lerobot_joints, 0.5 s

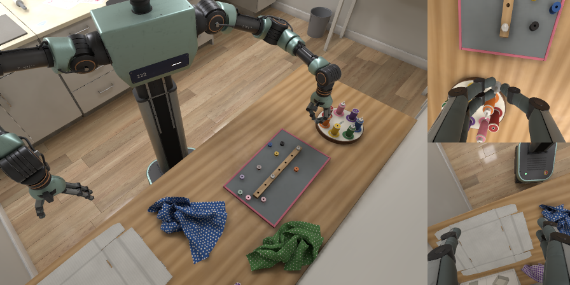R joints -19 111 111 -78 65 112, 415 -455 272, 0 0 -100, 0 100 0, 126, tips 0 -75 146, 12 74 147, -12 74 147. L joints -4 66 87 65 -81 22, 423 579 133, 7 3 -100, -91 -41 -8, 7, tips 0 11 145, 12 -13 146, -12 -12 146. Torso joints 808. Base. Camera 964 -183 1056, -55 25 -80, 45 89 -3
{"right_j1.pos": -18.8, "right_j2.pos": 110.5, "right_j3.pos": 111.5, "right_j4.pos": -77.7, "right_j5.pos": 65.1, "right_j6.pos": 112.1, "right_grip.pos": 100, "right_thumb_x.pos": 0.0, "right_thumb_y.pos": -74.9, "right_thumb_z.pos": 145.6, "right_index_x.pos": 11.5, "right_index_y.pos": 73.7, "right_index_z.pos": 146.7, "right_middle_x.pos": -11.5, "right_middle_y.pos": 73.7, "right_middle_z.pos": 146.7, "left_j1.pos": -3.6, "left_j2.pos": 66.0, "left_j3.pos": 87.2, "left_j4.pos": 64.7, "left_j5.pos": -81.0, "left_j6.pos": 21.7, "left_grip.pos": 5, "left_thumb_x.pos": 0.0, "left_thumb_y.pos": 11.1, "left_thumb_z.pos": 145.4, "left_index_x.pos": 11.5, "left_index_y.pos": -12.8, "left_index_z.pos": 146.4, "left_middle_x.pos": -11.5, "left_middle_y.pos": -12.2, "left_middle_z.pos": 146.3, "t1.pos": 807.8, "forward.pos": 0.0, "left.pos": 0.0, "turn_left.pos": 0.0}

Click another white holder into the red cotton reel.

{"right_j1.pos": -18.9, "right_j2.pos": 110.7, "right_j3.pos": 111.5, "right_j4.pos": -77.7, "right_j5.pos": 64.9, "right_j6.pos": 112.2, "right_grip.pos": 100, "right_thumb_x.pos": 0.0, "right_thumb_y.pos": -74.9, "right_thumb_z.pos": 145.6, "right_index_x.pos": 11.5, "right_index_y.pos": 73.6, "right_index_z.pos": 146.8, "right_middle_x.pos": -11.5, "right_middle_y.pos": 73.6, "right_middle_z.pos": 146.8, "left_j1.pos": -8.6, "left_j2.pos": 75.4, "left_j3.pos": 68.5, "left_j4.pos": 79.4, "left_j5.pos": -72.1, "left_j6.pos": 2.7, "left_grip.pos": 0, "left_thumb_x.pos": 0.0, "left_thumb_y.pos": 1.8, "left_thumb_z.pos": 141.2, "left_index_x.pos": 11.5, "left_index_y.pos": -4.9, "left_index_z.pos": 143.4, "left_middle_x.pos": -11.5, "left_middle_y.pos": -5.1, "left_middle_z.pos": 143.2, "t1.pos": 807.8, "forward.pos": 0.0, "left.pos": 0.1, "turn_left.pos": 0.0}
